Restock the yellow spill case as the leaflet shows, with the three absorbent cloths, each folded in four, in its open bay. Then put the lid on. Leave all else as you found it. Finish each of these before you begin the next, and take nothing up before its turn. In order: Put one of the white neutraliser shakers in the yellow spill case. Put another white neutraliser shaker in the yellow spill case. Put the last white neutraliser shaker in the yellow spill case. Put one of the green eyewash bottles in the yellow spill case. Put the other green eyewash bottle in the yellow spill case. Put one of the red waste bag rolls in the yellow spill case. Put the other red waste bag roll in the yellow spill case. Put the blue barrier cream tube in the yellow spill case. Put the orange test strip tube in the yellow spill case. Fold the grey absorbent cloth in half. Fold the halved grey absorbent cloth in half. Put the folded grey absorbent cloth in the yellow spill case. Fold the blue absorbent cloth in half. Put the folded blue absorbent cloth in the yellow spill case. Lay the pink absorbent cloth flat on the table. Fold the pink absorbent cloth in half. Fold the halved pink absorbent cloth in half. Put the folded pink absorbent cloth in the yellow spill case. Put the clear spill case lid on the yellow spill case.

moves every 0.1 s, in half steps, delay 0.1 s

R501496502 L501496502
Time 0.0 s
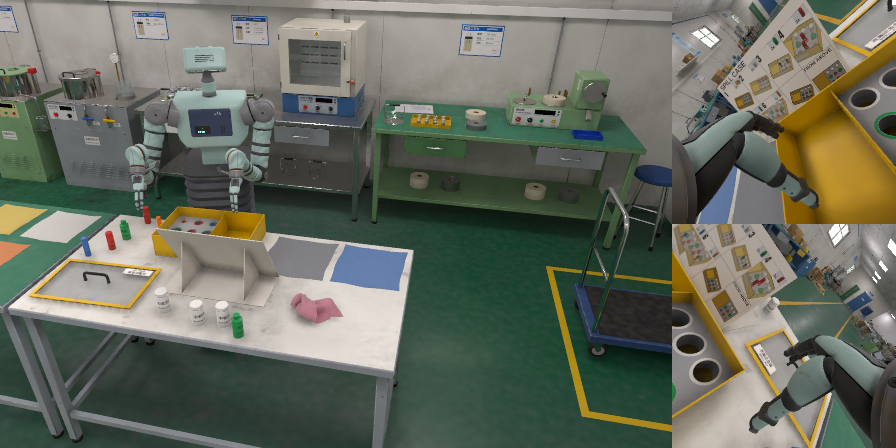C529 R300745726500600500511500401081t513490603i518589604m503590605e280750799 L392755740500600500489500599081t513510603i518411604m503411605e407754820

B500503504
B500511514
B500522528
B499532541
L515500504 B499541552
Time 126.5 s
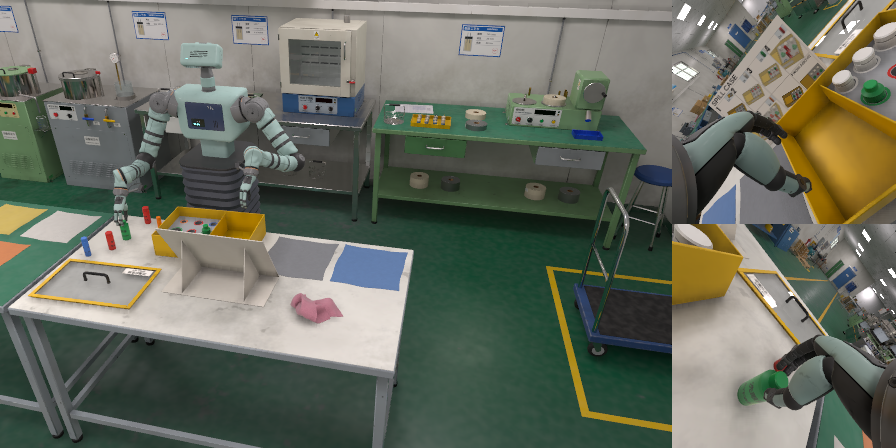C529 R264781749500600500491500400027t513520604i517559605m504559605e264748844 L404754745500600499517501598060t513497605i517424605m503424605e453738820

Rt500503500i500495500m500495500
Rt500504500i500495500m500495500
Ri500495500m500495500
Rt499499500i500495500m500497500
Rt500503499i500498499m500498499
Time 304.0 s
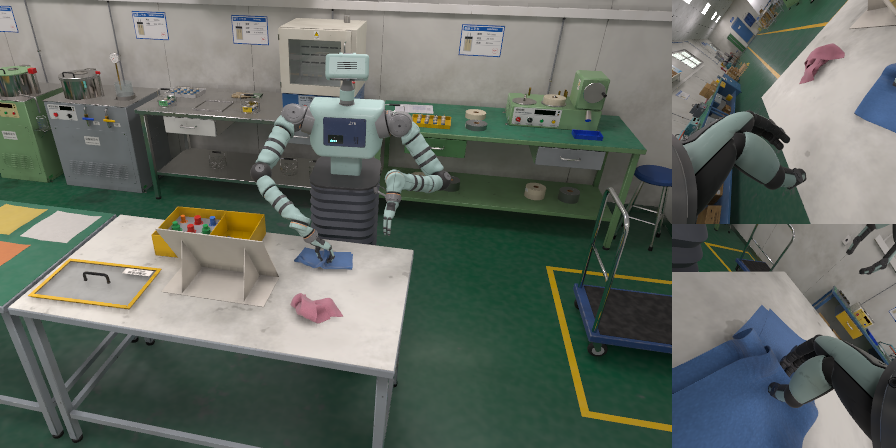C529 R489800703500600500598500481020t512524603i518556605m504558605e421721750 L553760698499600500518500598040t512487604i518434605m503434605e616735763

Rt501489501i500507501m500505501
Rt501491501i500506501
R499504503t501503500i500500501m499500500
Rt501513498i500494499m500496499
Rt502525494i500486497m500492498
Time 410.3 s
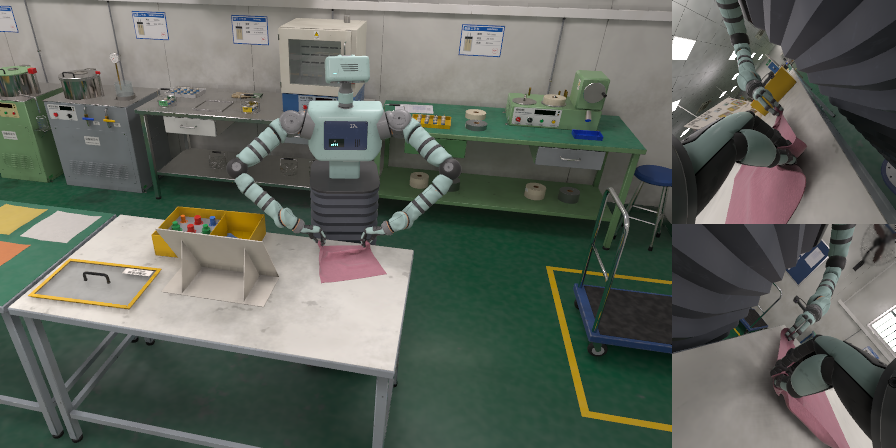C529 R484796728533594499594467497000t511539602i520544604m502548605e396717751 L534796726467594501594533496000t511464605i518458605m503457607e619711738

R500506518501500506500 L503508516
L503502510
hold
R498498501
hold
R496500502 L502498499501500497500t504475489i497517491
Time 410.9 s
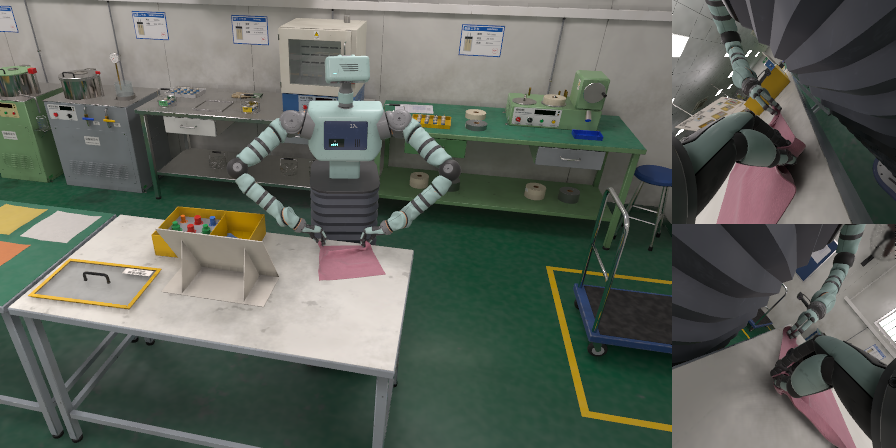C529 R484798731530595499595469497000t511539602i520544604m502548606e397716750 L534798729468595501595532496000t512464605i518458605m503457607e619712738

R494502501501500506500t504515492i496490495m501492496 L506500499500498491500t503482493i498512495m500507496
R488504499502500513500t503502499i497497499m501497498 L511502499499498485500t502492497i499505498m500504497
R482504495502500517500t502487502i498509501m501505500 L517502498498498483500t501505499i499495500m500496498
R480502494502502517500t504490502i500505501m501499499 L521502497498498483500t502501500i499499500m501502498
R481500493501502515500t505486502i500511501m501502499 L519500498500500482500t502506499i499493500m501497498
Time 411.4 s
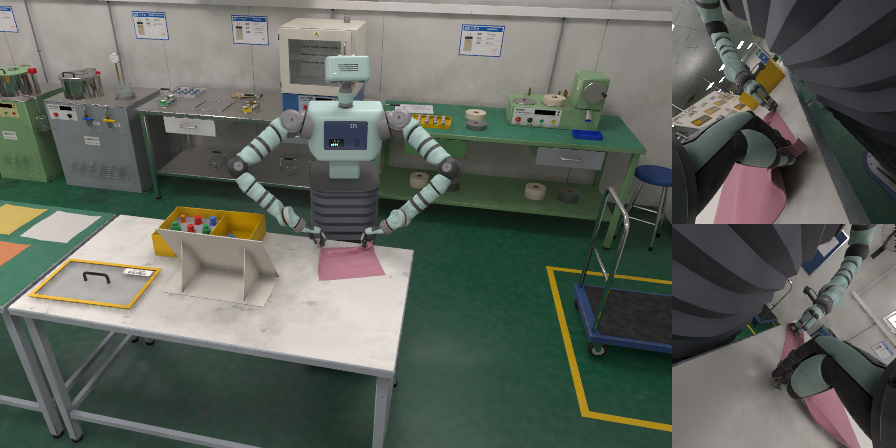C529 R481799731522598500598478497006t511532604i518548605m503553606e399710742 L537799729478598500598522497000t511466605i518457606m503454606e617707733

R482498495501500515500t502495501i500504501m500500499 L518498500501500484500t503501499i500495499m501500499
R483496497501498515500t500492500i500507500m500507500 L518496500499500485500t503506499i500490497m500494500
R483496497501500515500t499499500i500501500m500502500 L517496498498500486500t501501500i500496499m500499500
R483496497500500513500t499494499i500506499m500507500 L517496498500500487500t500506500i500494500m500493500
R483496497502500513500t500499500i500501500m500501500 L518496500500500487500i500497501m500496500
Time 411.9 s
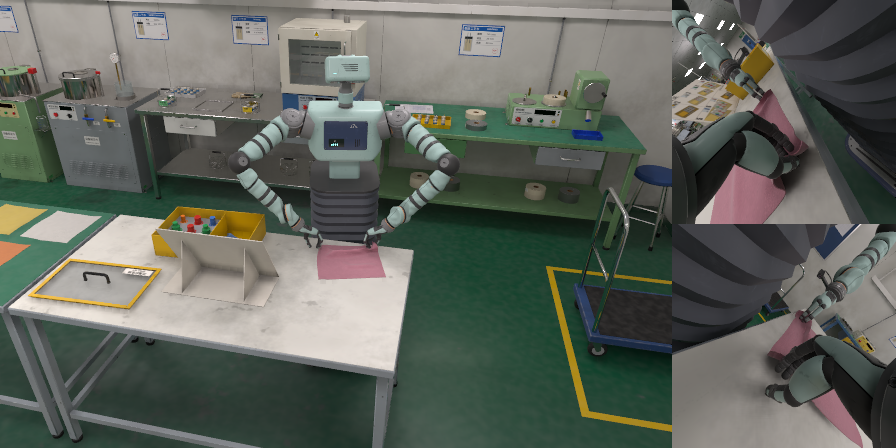C529 R476799729508600500600492496021t513523605i518556606m504556605e404700731 L542799728493600500600507497008t513471604i518449604m504451605e614700727

R482496500502500513500t500493500i500507500m500507500 L519496502499500489500t499509500i500492501m500490500
R483496502501500511500t500498500i500502500m500502500e526470470 L518496500499500489500t499503500i500498501m500497500
R484496503501500511500t500493500i500507500m500507500e524476475 L520496499499500489500t500507500i500494500m500493500
R481496502500500509500t500498500i500501500m500501500e519476480 L519494502500500491500t500502500i500498500m500498500
R481494502499500507500t500495500i500505500m500505500e510482489 L516494501499500494500t500508500i500493500m500493500
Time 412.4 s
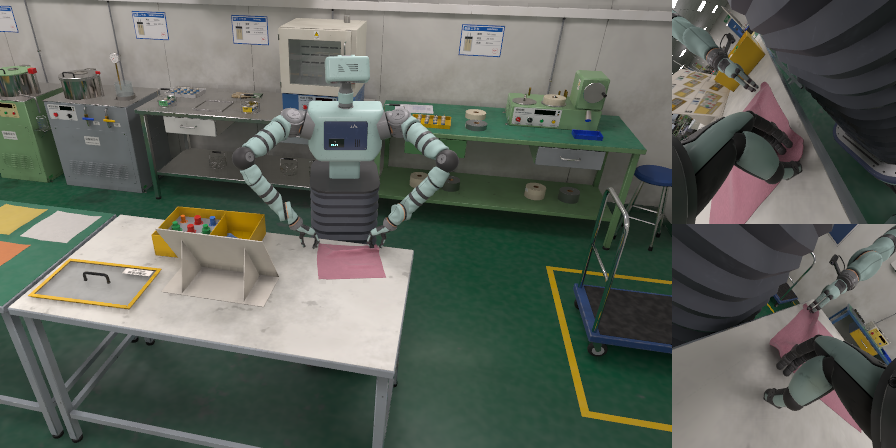C529 R470799729498600500600502496033t513517604i518562605m503562605e410692724 L548799728503600500600497497023t513478604i518443605m504442605e612694724

R481492502501500506500t500498500i500502500m500502500 L518494500500500496500t500502500i500498500m500498500
R481490502t500496500i500504500m500504500 L518492500t500507500i500494500m500494500
R483490502t500498500i500502500m500502500 L518490500t500502500i500498500m500498500
R485488501t500497500i500503500m500502500 L515488499t500507500i500494500m500494500
R488486499499498498500m500502500 L511486499t500502500i500498500m500498500
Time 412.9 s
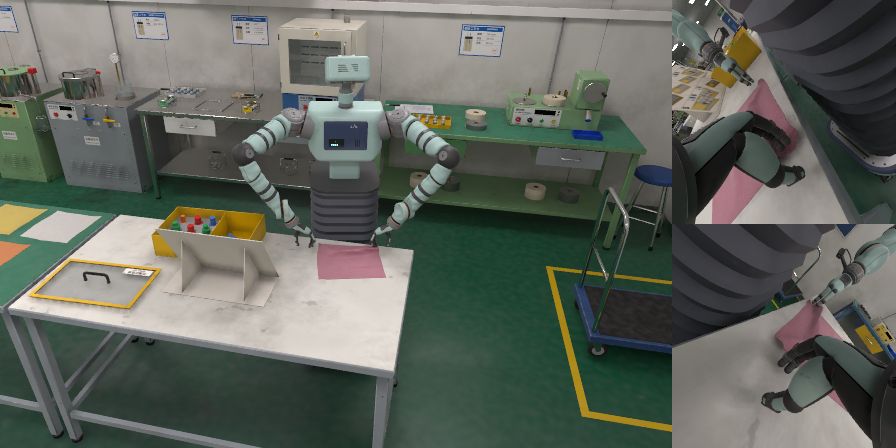C529 R465797729495600501600505496041t512513604i518566605m503566605e408689725 L553797728506600500600494498036t512485604i518437605m504436605e614691725

R492484497 L509484500499502503500t500504500i500496500m500496500
R493482499500500496500 L506482499500502504500i500498500m500498500
R495480498t500499500 L505480497500500504500t500503500i500497500m500498500
R495480498500500496500i500501500 L505478496
R496478497500500496500 L503478496500500504500m500499500
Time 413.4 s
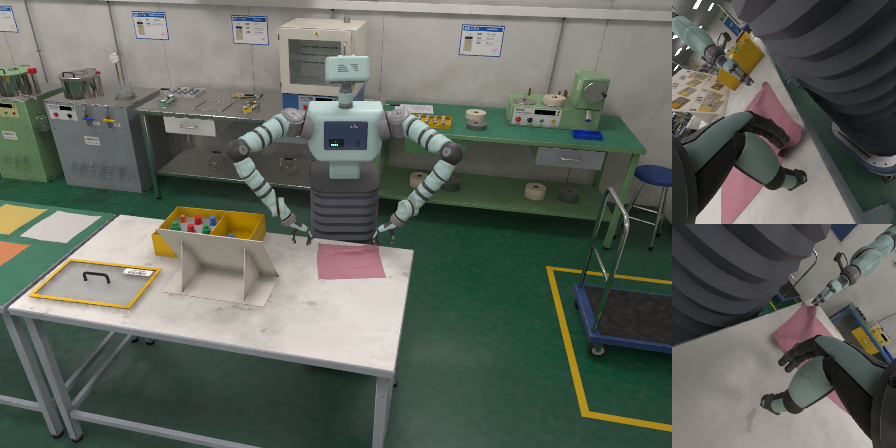C529 R463793728497600500600503496045t512511604i518568605m503568605e402687730 L555793727503600500600497497044t512489604i518432605m503432605e617687726

R496478497 L503478496
R499484498499500498500 L501484497501500502500
hold
hold
hold
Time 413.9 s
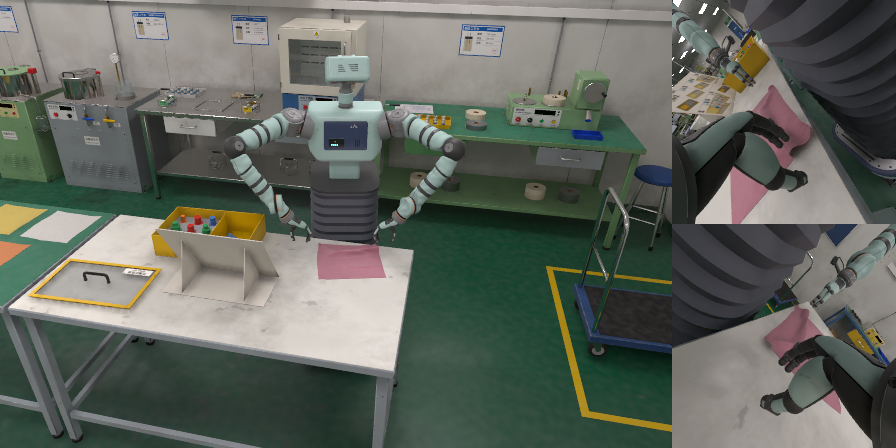C529 R462790727500600500600500496045t512510604i518569605m503568605e400685731 L555789726501600500600499497046t512490604i518431605m503431605e618685727

R503496501500504500500 L500496500500494500500
R505492497500510500500 L498494496500488500500
R508490494500516500500 L497490495500484500500
R510488493500520500500t500499500m500501500 L497488493500478500500
R514486491500524500500 L494486487498472501500
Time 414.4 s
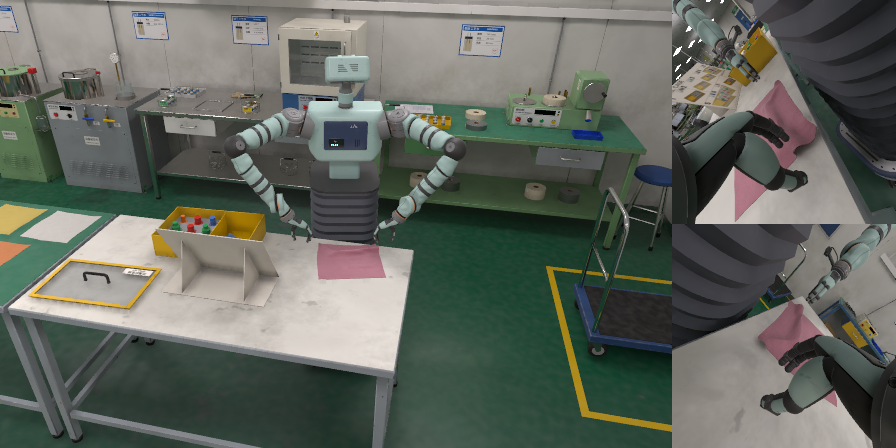C529 R464788726500600500599500485046t512510604i518569605m503568605e401683729 L554788724501600500600499510046t512490604i518431605m503431605e620685728

R514486489500528500500 L494486487498468501500
R516486488499528498500e517492485 L494486487500468500500
R515488486499528498500 L493486486501468502500t500501500i500499500m500499500
R516490488500528500500 L491488486499468503500
R518490487500528500500 L492490488498468501500
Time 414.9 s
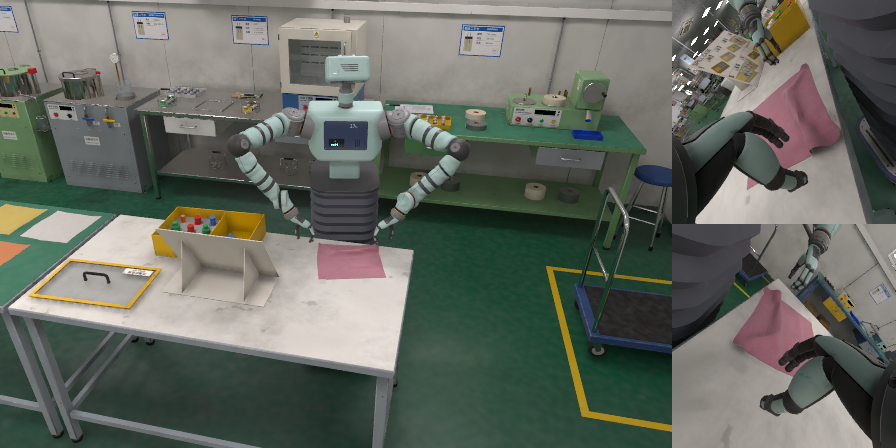C529 R469785722500600501591500459047t512510604i518569605m503569605e406681725 L552785720500600501592500539047t512490604i518431605m503431605e625688734

R516490488498528501500e506506495 L492492488498468501500
R516492488498528501500i500501500e504512498 L490492489498468501500
R518494487500528500500e508512494 L490494489500468500500
R518494487500528500500e514512491 L490496489500468500500
R518496487500530500500e514514491 L490498489498468501500
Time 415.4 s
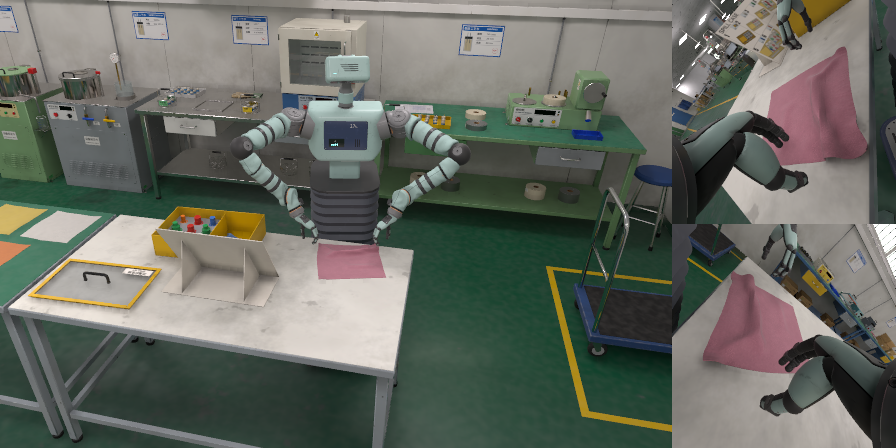C529 R473784717500600501577500436047t512510604i518569605m503569605e409683724 L550784716500600501575500566047t512491604i518431605m503431605e626695737

R521496488499530498500t500499500m500501500e515516490 L490498489498468501500m500499500
R521498488499528498500e518520491 L489500492500468500500
R520498486498528501500e516522492 L489500492500468500500
R522498485498528501500e520522490 L489498490497468499500
R523500487500528500500 L487500491497468499500t500501500i500499500
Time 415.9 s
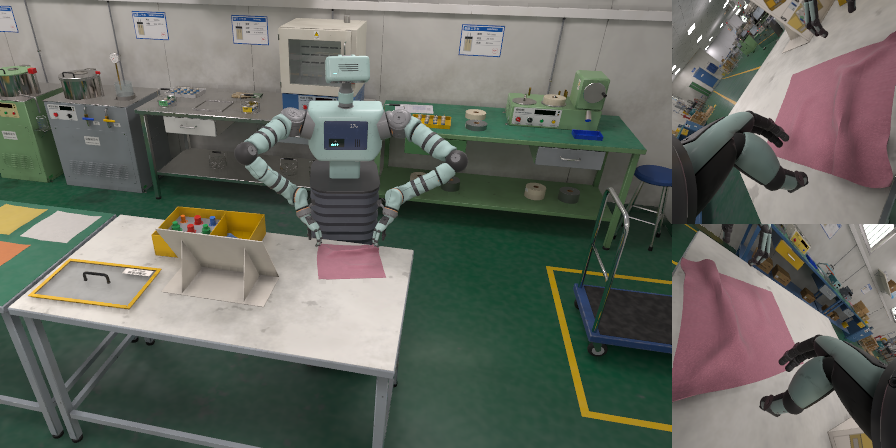C529 R479784713500600500556500417048t512509604i518569605m503570605e414689721 L547784713500600500551500586048t512491604i518431605m503430605e624704738

R524500484500528500500 L487502491500466500500
R524502486500528500500 L487502491500466500500
R524504486500528500500 L488502493500468500500
R524504486498528501500i500501500m500501500 L486504494500468500500
R524504486498530501500e532530493 L486506494498468501500
